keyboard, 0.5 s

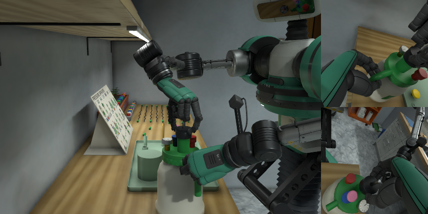R 63 211 762, 1 100 0, 84 -1 -55, 39, tips 15 19 125, 24 73 126, 7 72 125, -10 40 66, -21 39 59. L 93 295 691, -5 58 81, 97 -17 18, 10, tips 15 -35 124, 24 -60 126, 6 -60 125, -10 -43 56, -22 -42 51. Base. Camera 474, 0 20 98, 100 -1 0

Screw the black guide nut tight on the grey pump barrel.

R> f3 x18 thumb 2 13 -4 index -1 -8 -1 middle 0 -8 -2 ring 0 0 -7 little 0 0 -6 L> x10 thumb 1 0 0 index 0 1 -1 middle 0 -1 1
